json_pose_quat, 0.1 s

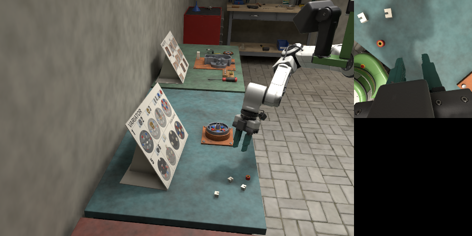R 676 128 97, 8 26 -96, 96 -28 1, 32. Base. Camera 362 1235 799, 43 -78 -46, -87 -49 1
{"arm": {"position": [0.676, 0.128, 0.097], "rotation": [0.081, -0.792, -0.594, -0.113], "gripper": 0.032}, "base": [0.000, 0.000, 0.000]}

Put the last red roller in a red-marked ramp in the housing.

{"arm": {"position": [0.634, 0.164, 0.070], "rotation": [0.108, -0.766, -0.620, -0.132]}}
